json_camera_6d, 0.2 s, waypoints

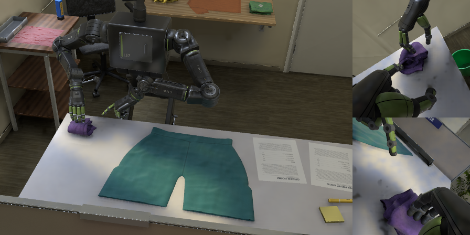R -466 3 2060, 2 93 38, 20 37 -91, 42, tips 15 18 124, 21 76 125, 4 76 125, -13 76 122, -28 77 110. L -258 3 2000, -6 81 58, 99 -3 15, 19, tips 59 -51 111, 26 -138 103, 6 -33 82, -8 -30 78, -19 -32 72. Base. Camera 2027, 4 -80 -60
{"right": {"position": [-0.466, 0.003, 2.060], "rotation": [0.980, -0.095, 0.176, 0.198, 0.367, -0.909], "gripper": 0.042, "thumb": [0.015, 0.018, 0.124], "index": [0.021, 0.076, 0.125], "middle": [0.004, 0.076, 0.125], "ring": [-0.013, 0.076, 0.122], "little": [-0.028, 0.077, 0.110]}, "left": {"position": [-0.258, 0.003, 2.000], "rotation": [-0.142, -0.584, 0.799, 0.988, -0.031, 0.152], "gripper": 0.019, "thumb": [0.059, -0.051, 0.111], "index": [0.026, -0.138, 0.103], "middle": [0.006, -0.033, 0.082], "ring": [-0.008, -0.030, 0.078], "little": [-0.019, -0.032, 0.072]}, "base": [0.000, 0.000, 0.000]}

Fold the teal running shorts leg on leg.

{"right": {"position": [-0.467, 0.002, 2.063], "rotation": [0.980, -0.094, 0.176, 0.199, 0.399, -0.895], "gripper": 0.042, "thumb": [0.015, 0.019, 0.124], "index": [0.021, 0.076, 0.125], "middle": [0.004, 0.076, 0.125], "ring": [-0.013, 0.076, 0.122], "little": [-0.028, 0.077, 0.109]}, "left": {"position": [-0.258, 0.003, 2.000], "rotation": [-0.142, -0.585, 0.799, 0.988, -0.032, 0.152], "gripper": 0.019, "thumb": [0.059, -0.052, 0.111], "index": [0.026, -0.138, 0.103], "middle": [0.006, -0.033, 0.083], "ring": [-0.009, -0.030, 0.078], "little": [-0.017, -0.032, 0.073]}, "base": [0.000, 0.000, 0.000]}
